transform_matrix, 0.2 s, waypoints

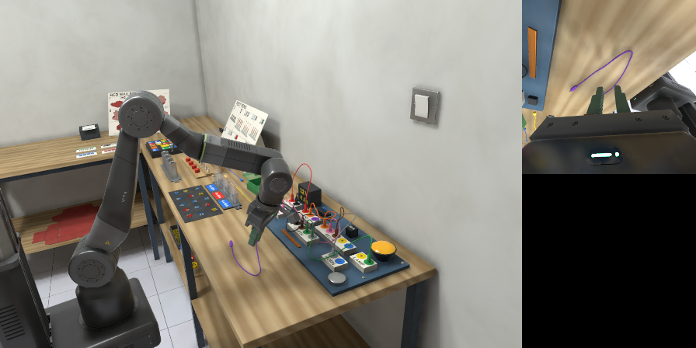R 477 -158 888, -19 31 -93, -85 -52 0, 20. Base. Camera 52 -1012 1483, 44 81 -38, 87 -49 -6
matrix: 0.483 -0.855 -0.189 0.477 -0.795 -0.519 0.315 -0.158 -0.367 -0.002 -0.930 0.888; gripper: 0.020
base: 0.000 0.000 0.000

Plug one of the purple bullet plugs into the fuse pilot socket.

matrix: 0.011 -1.000 -0.009 0.495 -0.902 -0.014 0.432 -0.127 -0.432 0.004 -0.902 0.904
base: 0.000 -0.001 -0.001
